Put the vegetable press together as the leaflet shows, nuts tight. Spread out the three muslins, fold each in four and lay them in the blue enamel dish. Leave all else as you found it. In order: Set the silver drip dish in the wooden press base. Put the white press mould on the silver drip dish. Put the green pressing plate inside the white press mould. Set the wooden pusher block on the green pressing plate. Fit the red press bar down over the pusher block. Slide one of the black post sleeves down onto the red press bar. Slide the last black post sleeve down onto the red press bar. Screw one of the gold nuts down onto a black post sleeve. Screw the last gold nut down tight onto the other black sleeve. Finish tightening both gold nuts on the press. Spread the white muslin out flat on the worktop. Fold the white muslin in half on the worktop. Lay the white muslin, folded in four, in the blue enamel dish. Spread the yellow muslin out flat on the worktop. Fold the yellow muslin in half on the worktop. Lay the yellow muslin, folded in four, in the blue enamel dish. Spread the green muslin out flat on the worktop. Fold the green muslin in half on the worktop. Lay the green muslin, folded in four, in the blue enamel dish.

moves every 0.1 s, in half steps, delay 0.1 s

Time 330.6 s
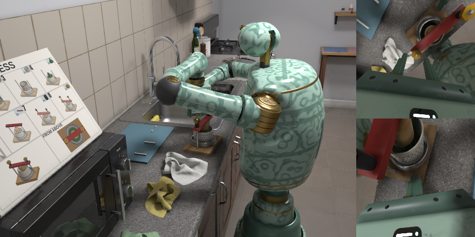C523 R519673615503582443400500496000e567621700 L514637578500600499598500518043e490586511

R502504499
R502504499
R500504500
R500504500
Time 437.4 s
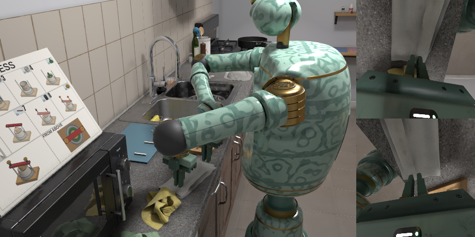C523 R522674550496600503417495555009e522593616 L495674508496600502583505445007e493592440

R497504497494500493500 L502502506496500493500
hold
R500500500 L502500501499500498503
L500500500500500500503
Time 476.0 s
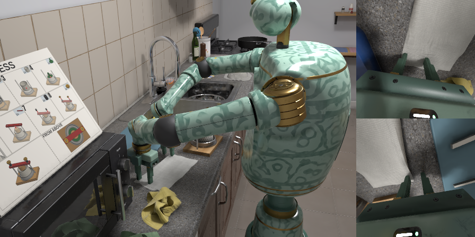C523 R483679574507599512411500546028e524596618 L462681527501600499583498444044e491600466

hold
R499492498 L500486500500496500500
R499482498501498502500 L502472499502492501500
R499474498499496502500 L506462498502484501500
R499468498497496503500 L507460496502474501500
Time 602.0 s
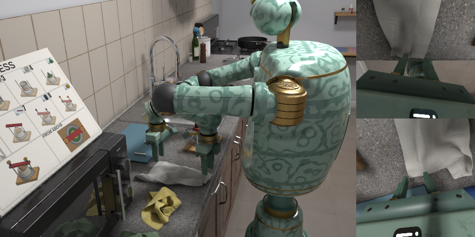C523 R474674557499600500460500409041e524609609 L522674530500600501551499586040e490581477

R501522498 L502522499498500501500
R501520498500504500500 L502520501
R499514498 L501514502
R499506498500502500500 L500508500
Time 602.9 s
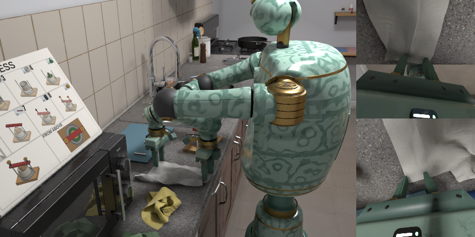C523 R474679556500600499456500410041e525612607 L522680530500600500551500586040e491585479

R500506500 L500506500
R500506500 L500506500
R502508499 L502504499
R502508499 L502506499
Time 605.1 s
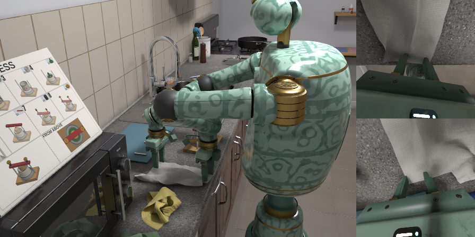C523 R474680556500600500456500410041e525613607 L522681530500600501551499586040e490586478

hold
R502506499500500500494 L499504498500500500494
hold
R501508502 L500506500
hold
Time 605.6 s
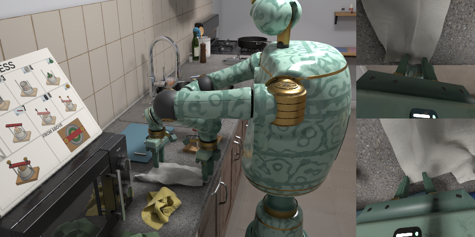C523 R474680556500600500456499410035e525613607 L522681530500600501551499586034e490586478

R501506502500500500496 L500504500499500498496
hold
R500508500 L500506500
hold
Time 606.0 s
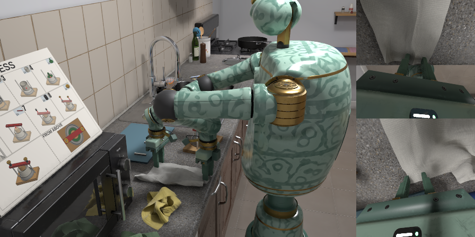C523 R474680556500600499456499410031e525613607 L523681530501600500551499586031e490586478

R501508502499500498494 L500506500500500500495
hold
R501506502500500500500
hold
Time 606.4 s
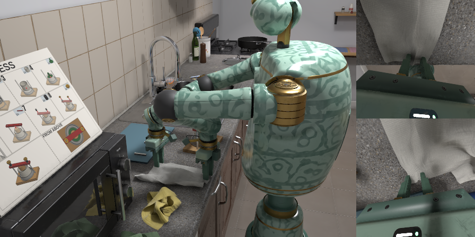C523 R474680556500600499457499410026e525613607 L523681530501600500551499586026e491586479

R502508501500500500496 L498504499500500500495
hold
hold
L500506500
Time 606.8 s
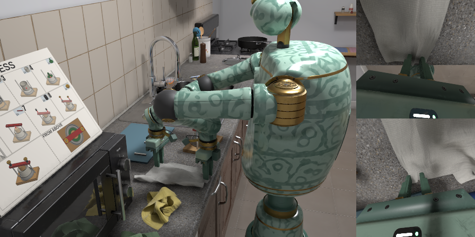C523 R474680556500600499457499410022e525613607 L523681530501600500551499586021e490586478

R500508500500500500494 L500506500500500500496
hold
hold
hold
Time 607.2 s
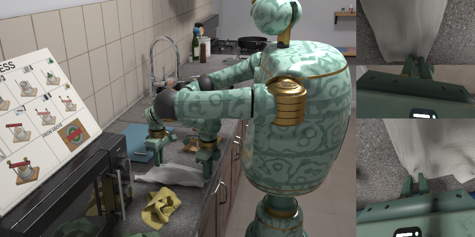C523 R474680556500600499457499410017e525613607 L523681530501600500551499586017e490586478

R502506501500500500496 L499506498500498500494
hold
R500508500 L499504498500500500500
hold
R502508501499500498496 L500506500500500500497
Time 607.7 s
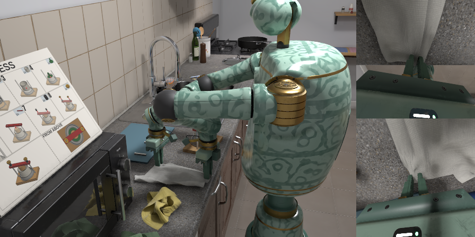C523 R474680556499600499457499410013e525613607 L523681530501600500551499586012e490586478

hold
hold
hold
R501508502500500500497 L500506500500500500497
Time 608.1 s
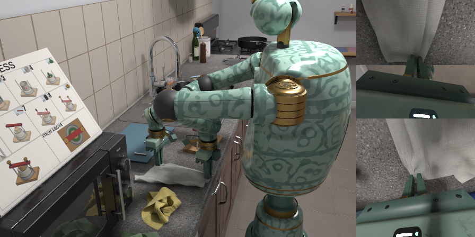C523 R474680556500600499457499410009e525613607 L523681530501600500551499586008e491586478

hold
R500500500500500500504 L500500500500500500505
hold
hold
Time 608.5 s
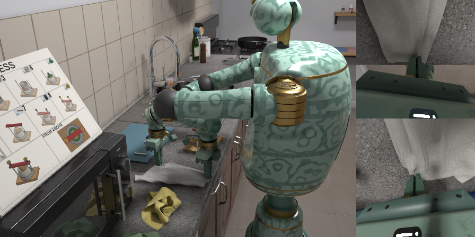C523 R474680556500600499457499410004e525613607 L523681530501600500551500586005e491586479

hold
hold
R500500500500500500495 L500500500500500500495
hold
hold
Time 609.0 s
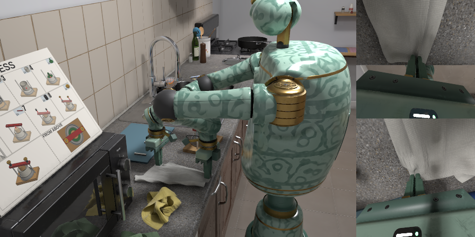C523 R474680556500600499457499410002e525613607 L522681530501600500551500586002e491586479

hold
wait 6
R501484502498504501500 L498484499498500501500
R502466506497510503500 L495466497497502503500
R501446510495516503500 L490448492493504506500
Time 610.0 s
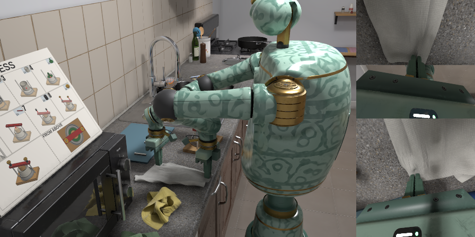C523 R474679556500600498456498410002e525613608 L522680530500600500551500586002e490585479

R502434514495522503500 L485434489491508506500
R499430519495526503500 L478430485491516504500
R498430523495528503500 L471430483493524504500
R498434525495530503500 L464434482493528506500
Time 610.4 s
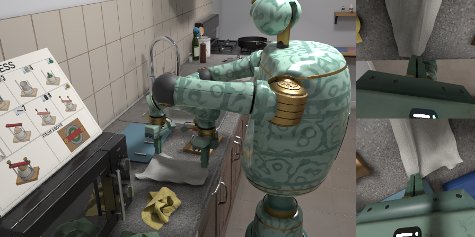C523 R473666559496600495443493418002e526606615 L519667528496600495557506582002e491573478

R498438525495530505500 L460436482493530506500
R499444527495530505500 L458442482493530504500
R500448525495530503500 L454448483493530506500
R500452523495530503500 L453454487495530505500
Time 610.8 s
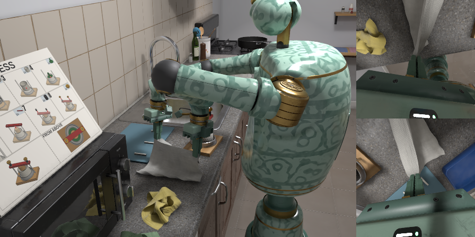C523 R473652565490599492425487435002e528597624 L509652524491599492575512566002e492560469

R502456522497530505500 L454456491497530505500
R504462522499530504500 L452460492498530507500
R504464522499530504500 L450462492498530507500
R503466520497530505500 L451466494498530507500e500502469
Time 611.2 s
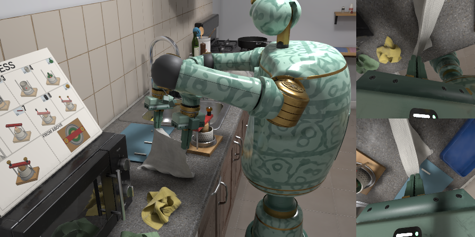C523 R473644570485599493414484451002e530593628 L500644522486599493586516549002e492557463

R503468520498530507500 L449468495498530507500
R503470520500530506500 L445470496498530507500
R503470520499530504500 L446470498497530505500
R502472516497530505500 L447472502497530505500
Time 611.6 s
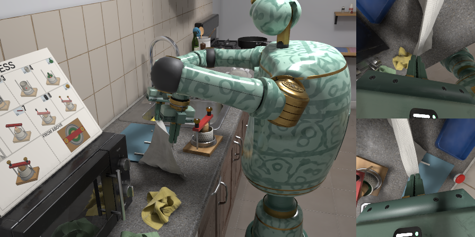C523 R474636574479598496406479474002e533586632 L487636521480598496594521526002e493558455

R502474514497530505500 L447474503498530507500
R501476510499530504500 L448476507498530507500
R502478506499530504500 L449476509498530507500
R501478504502530506500 L448478514500530506500
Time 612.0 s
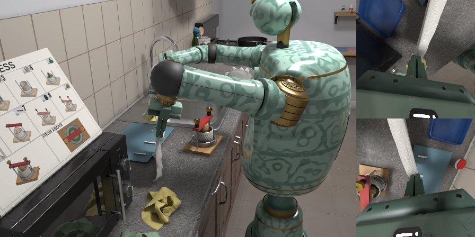C523 R474631577475597499403475496002e534582634 L476631522475597499597525504002e492560453

R502480506502530506500 L450480515502530506500
R501480504501530504500 L448480516502530506500
R501480504501530504500 L446480516502532506500
R501482502501530504500 L447482518502530506500
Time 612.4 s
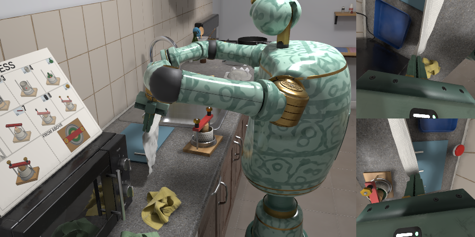C523 R474627578472596505405472515002e534578633 L466627525473596505595528486002e492563452

R501484504502530506500 L447482518502530508500
R503484503502530506500 L447484520502530508500
R502486501501528504500 L449486519502530506500
R502488501501524504500 L457490516501524504500
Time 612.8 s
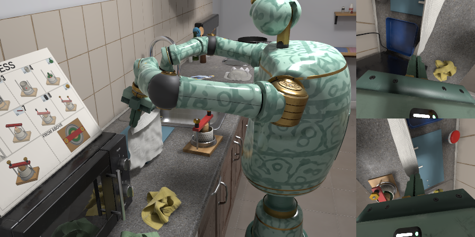C523 R474624579470595512412468535002e533573632 L454624529471595512588532465002e491567453

R502494501502518501500 L470494510501518504500
L483494506
R502498499
hold
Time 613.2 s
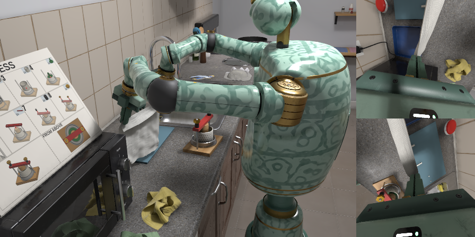C523 R474622579471594517418466546002e532570630 L447622531470594517582534454002e490570455

hold
hold
hold
hold
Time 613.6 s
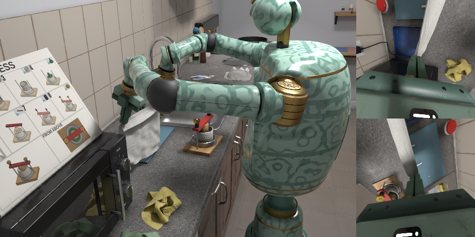C523 R474622579471594517418466546002e532570630 L447622532470594517582534454002e490570455

hold
hold
hold
hold
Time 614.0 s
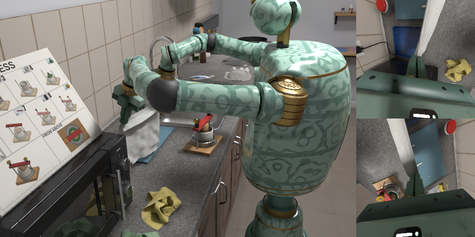C523 R474622579471594517418466546002e532570630 L447622532470594517582534454002e490570455

hold
hold
hold
hold
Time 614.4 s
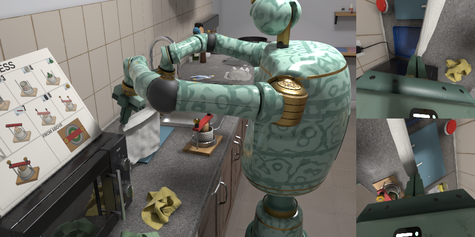C523 R474622579471594517418466546002e532570630 L447622532470594517582534454002e490570455

hold
hold
hold
hold
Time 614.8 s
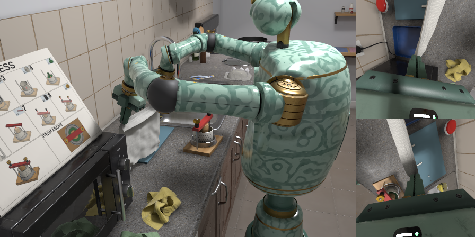C523 R474622579471594517418466546002e532570630 L447622532470594517582534454002e490570455

hold
hold
hold
hold
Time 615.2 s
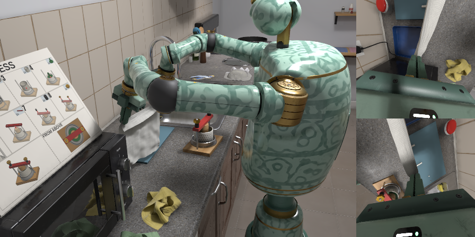C523 R474622579471594517418466546002e532570630 L447622532470594517582534454002e490570455

hold
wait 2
R504512499499502502500 L504512499500502500500
R507526496 L505526497
R514538492 L514540490
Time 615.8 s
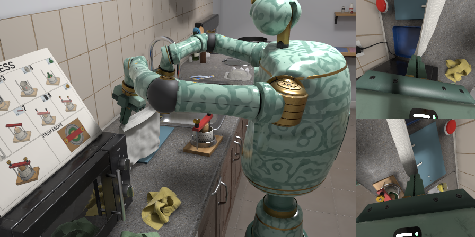C523 R474623579470594517418466546002e532571630 L447623532470594517582534454002e490570455

R523544486499500498500 L523546486
R534544481 L536544480498500499500
R541538477498500499500 L541536477
R545536476497500497500 L545538476497500497500
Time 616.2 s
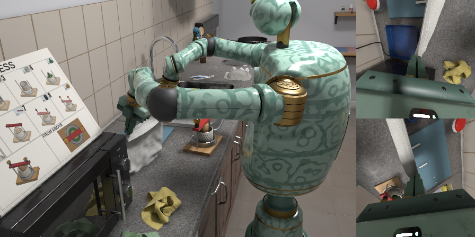C523 R479632576471594517418466547002e531575630 L452632529471594517582534453002e490575451

R543538476497500495500 L543540474498500494500
R543540474497500495500 L541540475498500494500
R543540474497500495500 L541540475497502495500
R543540476497500495500 L543540476496502493500
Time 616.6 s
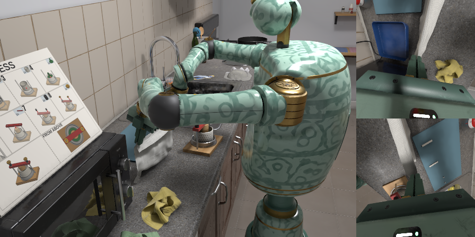C523 R489641571473595514417470547002e531579630 L462641523474595515583530453002e491579444

R541540477497500495500 L541540477497500495500
R541540477497500495500 L541542477497500495500
R541540477498500494500 L541542477497500495500
R541542477496500493500 L542540479496500493500
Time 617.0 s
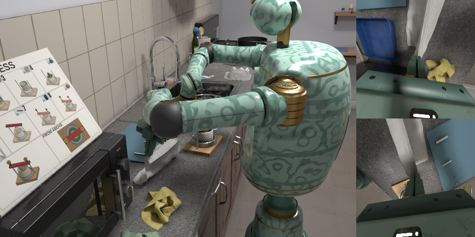C523 R497649566477596512416474548002e530583629 L470649518477596513584526452002e492582441

R541540477496500491500 L541542477496500491500
R541542477496500491500 L541542477496500491500
R541542477496500491500 L541544477494500491500
R540542477494500493500 L541544477494500491500
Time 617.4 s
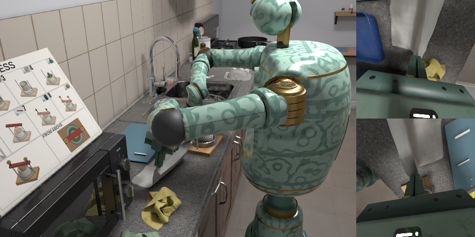C523 R505658561482598510415480549002e528589626 L479658514483598510585520451002e493586438

R540544477494500491500 L540544477496500491500
R540544477494500491500e504546491 L540546477496500491500
R538546480495500489500 L538546478493500489500
R536548480493500489500 L534548481493500487500
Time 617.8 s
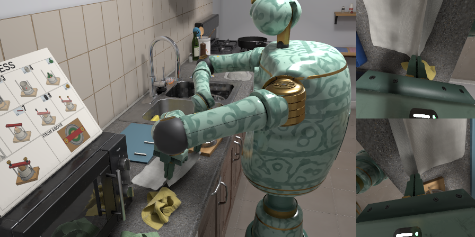C523 R514668556488599506414487549002e528597624 L487668509489599506586513451002e494591437

R532548481493500487500 L532550481493500487500
R525540485493500487500 L525540485493500489500
R518530491493500489500 L518530491496500491500
R509516496 L507516496
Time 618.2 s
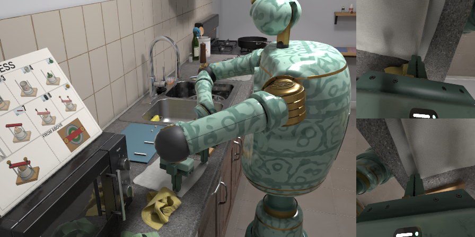C523 R521678552498600500413498549002e530606623 L494679505498600501587502450002e494597438

R504508501 L502506499499500498500
hold
hold
R504498499500500500510 L502498499500500500510
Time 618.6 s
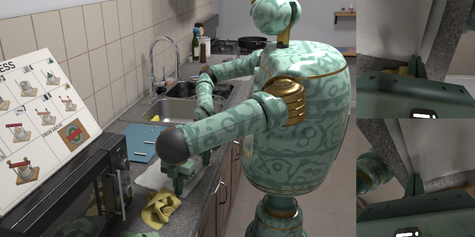C523 R521680552499600499413500550002e531607623 L495680504500600500587500450002e494597438

R505498497 L506498498500500500508
R505500497 L505498497
R505500497502500499505 L505498497500500500505
R507500496 L505500497
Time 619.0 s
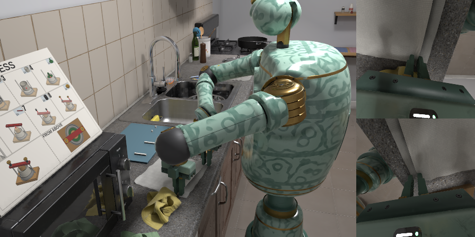C523 R522680552500600499413500550017e530607622 L495680504500600500587500450010e494597437

R507498496500500500506 L505500497500500500511
R506498498 L505500497
R506500498500500500506 L505498497500500500505
R507500496 L506498498
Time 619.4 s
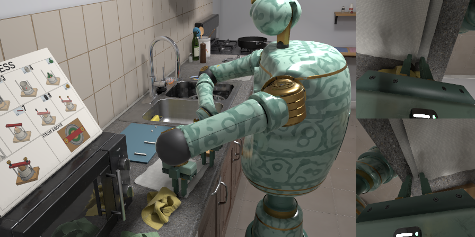C523 R523679551500600500413500550023e530607622 L496680503500600500587500450021e495597437

R507500496500500500506 L506500498500500500505
R505498497 L507500496
R505498497500500500505 L507500496500500500505
R507500496 L505498497
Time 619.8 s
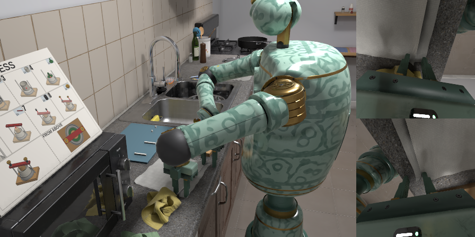C523 R525679550500600500413500550035e530607621 L497680503500600500587500450031e495597436

R505500497 L506500498
R504500499 L504500499
hold
hold
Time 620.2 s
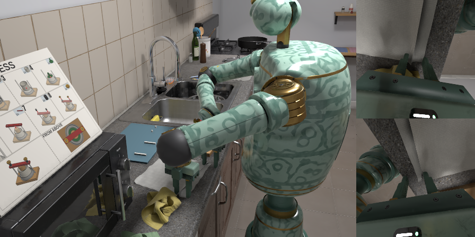C523 R526680550500600500413500550040e530608621 L498680502500600500587500450036e495597436

hold
R498494501500500500496 L500494500500500500497
R496490501500500500484 L498492501
R493490504 L495492503500500500493
R491492506500500500488 L493494504500500500483
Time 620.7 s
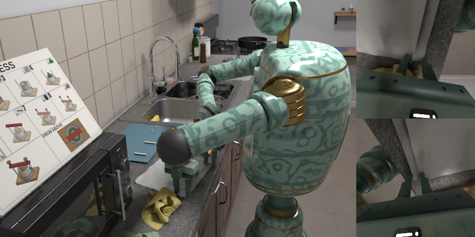C523 R525678550500600500413500550024e529607621 L498679502500600500587500450026e495597435

R487496507 L491496506
R489500507500500500497 L491498506
R493504504 L495502503
R497506503 L498504501
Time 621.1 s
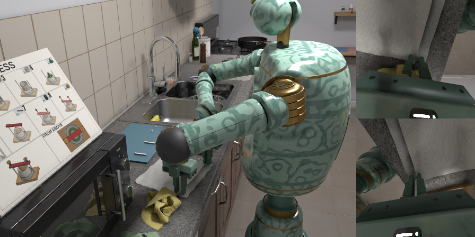C523 R523678551500600500413500550008e530606622 L496679504500600500587500450016e495596437

R498508501 L500506500
R500506500 L500506500500500500497
R500504500
hold
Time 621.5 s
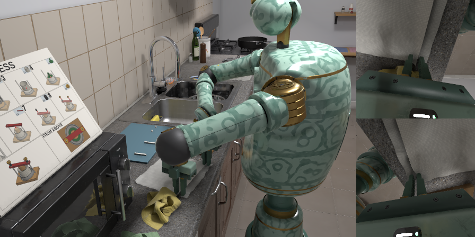C523 R522679552500600500413500550008e530607622 L496680504500600500587500450016e495597437

L500500500500500500497
L500500500500500500497
hold
hold
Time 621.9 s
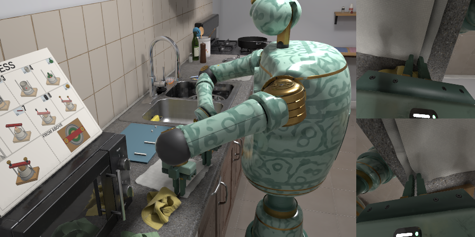C523 R522679552500600500413500550008e530607622 L496680504500600500587500450013e495597437

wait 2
R502502499 L502500499
L502502499
hold
L500502500
R500502500 L500504500
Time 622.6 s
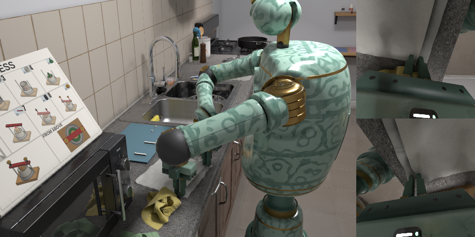C523 R522680552500600500413500550008e530607622 L496681504500600500587500450013e495598437

hold
R500502500 L500504500
R500502500
hold
hold
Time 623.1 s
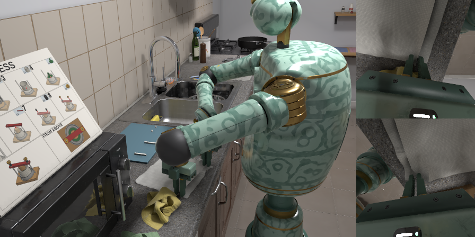C523 R522680552500600500413500550008e530607622 L496681504501600500587500450013e495598437

hold
hold
R502502499 L502502499
hold
L500502500
hold
hold
R501502502
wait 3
R502502499500500500506 L502502499501500502504
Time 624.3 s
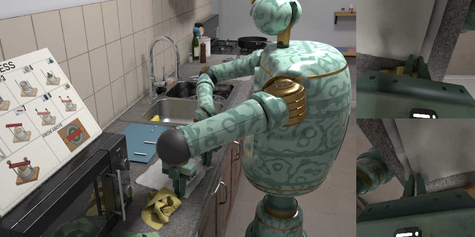C523 R522680552500600500413500550008e530607622 L496681504500600500587500450013e495598437

R504502499
R506504498500500500505 L503502497
R505502497 L505502497
R505502497500500500504 L505504497500500500505
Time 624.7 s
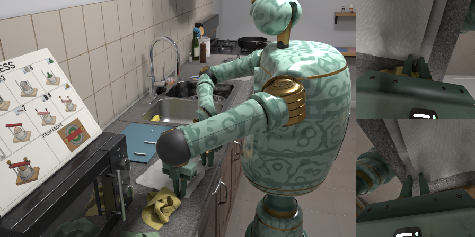C523 R523680551499600499413500550018e531608622 L496681504500600501587501450017e495598437

hold
R506504498500500500504 L503502497498500501503
R505502497 L505502497
R505502497501500498504 L506502498500500500503
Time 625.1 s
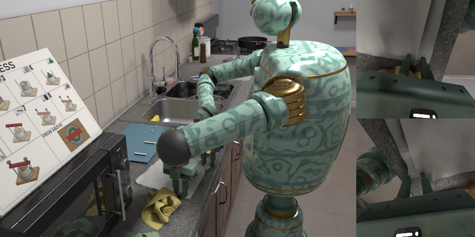C523 R524680551499600499413499550026e530608622 L497681503500600500587500450025e495598437

R505502497
R505502497500500500504 L503504497500500500503
R507504496 L505504497
R506502498500500500504 L505502497500500500503
